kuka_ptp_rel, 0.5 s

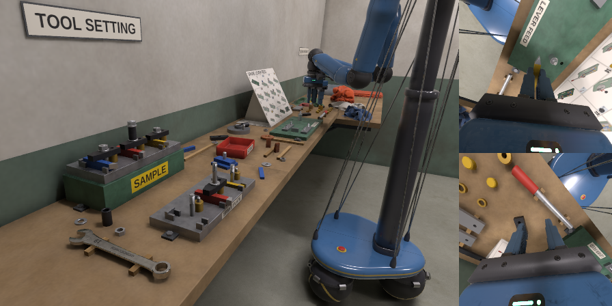R joints 4 -11 116 0 -106 -57, 361 -236 91, -1 0 -100, -79 61 1, 40. L joints -43 5 105 0 -110 -27, 361 -43 123, 1 -1 -100, 94 35 0, 11. Torso joints 826. Base. Camera 54 1572 375, 41 -85 -33, -90 -44 3

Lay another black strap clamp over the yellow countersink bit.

R: PTP_REL {A1 -0.25, A2 8.42, A3 -13.87, A4 0.02, A5 5.44, A6 0.26}
L: PTP_REL {A1 4.07, A2 -5.06, A3 6.69, A4 0.25, A5 -1.82, A6 31.07}
L: GRIP(7.7)
